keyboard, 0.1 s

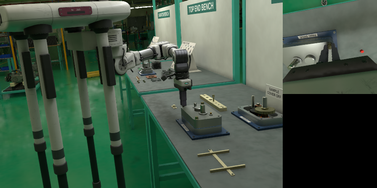R 169 391 1367, 0 100 0, -23 0 97, 12. Base. Camera 1309, -2 23 97, 100 9 0

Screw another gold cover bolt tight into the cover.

> e12 x11
